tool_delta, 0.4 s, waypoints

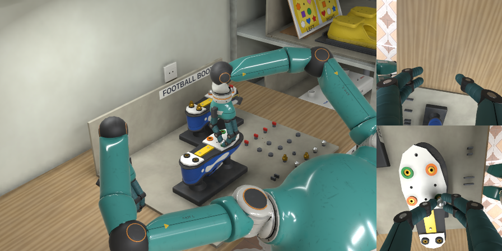R 66 902 1451, 0 100 1, 70 0 -72, 8, tips 0 -12 145, 12 12 146, -12 14 146. L -219 899 1137, 1 100 1, -82 0 58, 62, tips 0 40 145, 12 -39 146, -12 -39 147. Base. Camera 1076, -3 50 86, 100 5 0

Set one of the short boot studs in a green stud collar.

R502501501499500600492t500507497i500496499m500492497 L500500500500500500501t500500500i500500500m500500500 B500500500
